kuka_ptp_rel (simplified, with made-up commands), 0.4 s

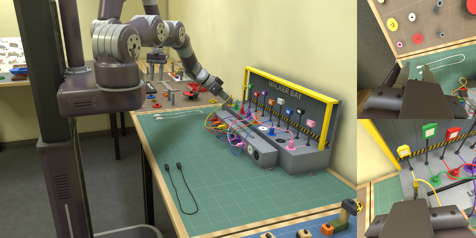R joints -48 82 4 50 105 -42 -62, 582 175 106, 74 -14 -66, -19 -98 0, 12. L joints 43 19 38 100 -4 27 23, 292 418 175, -8 -3 -100, 89 -45 -5, 36. Torso joints 782. Base. Camera -2 -980 531, 26 89 -38, 96 -28 -1

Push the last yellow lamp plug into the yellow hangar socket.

R: PTP_REL {A1 0.06, A2 2.82, A3 -0.75, A4 -2.44, A5 0.47, A6 -0.06, A7 -0.66}
R: GRIP(0.0)
L: PTP_REL {A1 -0.06, A2 0.27, A3 -0.10, A4 -0.30, A5 -0.01, A6 0.21, A7 0.06}
